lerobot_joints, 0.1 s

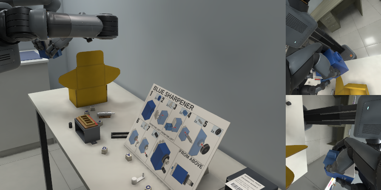R joints 72 56 -77 97 -43 71 23, 439 27 325, 14 72 -68, -98 3 -18, 45, tips 17 14 123, 26 75 124, 6 75 124, -14 43 56. L joints 77 58 -59 113 123 -104 -109, 442 102 354, 16 -9 -98, 98 -6 17, 51, tips 17 -15 124, 27 -82 125, 6 -82 125, -16 -83 121. Torso joints 768. Base. Camera -532 -1047 661, 81 46 -37, 50 -86 3
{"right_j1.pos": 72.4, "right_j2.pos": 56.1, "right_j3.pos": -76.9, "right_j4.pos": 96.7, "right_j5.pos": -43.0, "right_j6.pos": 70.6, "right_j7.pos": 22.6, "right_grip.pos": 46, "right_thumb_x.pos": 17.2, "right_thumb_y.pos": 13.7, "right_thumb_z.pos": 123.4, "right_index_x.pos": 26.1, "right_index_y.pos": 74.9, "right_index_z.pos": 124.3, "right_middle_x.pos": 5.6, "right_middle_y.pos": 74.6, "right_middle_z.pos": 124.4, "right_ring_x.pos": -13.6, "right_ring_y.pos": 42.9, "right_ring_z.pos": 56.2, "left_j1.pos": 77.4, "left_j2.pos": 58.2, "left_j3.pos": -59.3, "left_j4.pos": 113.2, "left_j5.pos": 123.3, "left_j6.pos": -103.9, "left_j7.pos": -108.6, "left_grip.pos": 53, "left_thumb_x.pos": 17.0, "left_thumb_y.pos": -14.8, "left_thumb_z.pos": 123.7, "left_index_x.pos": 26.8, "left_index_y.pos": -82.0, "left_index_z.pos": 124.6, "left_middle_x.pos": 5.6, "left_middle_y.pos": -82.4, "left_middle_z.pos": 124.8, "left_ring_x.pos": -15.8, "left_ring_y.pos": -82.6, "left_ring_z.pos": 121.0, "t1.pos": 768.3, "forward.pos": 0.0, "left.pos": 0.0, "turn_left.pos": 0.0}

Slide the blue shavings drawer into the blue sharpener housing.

{"right_j1.pos": 72.6, "right_j2.pos": 55.4, "right_j3.pos": -77.0, "right_j4.pos": 96.5, "right_j5.pos": -43.2, "right_j6.pos": 70.3, "right_j7.pos": 23.0, "right_grip.pos": 31, "right_thumb_x.pos": 19.6, "right_thumb_y.pos": 41.0, "right_thumb_z.pos": 117.6, "right_index_x.pos": 25.2, "right_index_y.pos": 60.8, "right_index_z.pos": 121.5, "right_middle_x.pos": 5.6, "right_middle_y.pos": 61.0, "right_middle_z.pos": 120.4, "right_ring_x.pos": -13.4, "right_ring_y.pos": 43.0, "right_ring_z.pos": 56.2, "left_j1.pos": 77.4, "left_j2.pos": 58.2, "left_j3.pos": -59.2, "left_j4.pos": 113.2, "left_j5.pos": 123.4, "left_j6.pos": -103.9, "left_j7.pos": -108.6, "left_grip.pos": 38, "left_thumb_x.pos": 24.4, "left_thumb_y.pos": -69.8, "left_thumb_z.pos": 98.7, "left_index_x.pos": 24.7, "left_index_y.pos": -47.9, "left_index_z.pos": 115.7, "left_middle_x.pos": 5.6, "left_middle_y.pos": -62.8, "left_middle_z.pos": 119.8, "left_ring_x.pos": -18.8, "left_ring_y.pos": -74.4, "left_ring_z.pos": 119.9, "t1.pos": 768.4, "forward.pos": 0.0, "left.pos": 0.0, "turn_left.pos": 0.0}
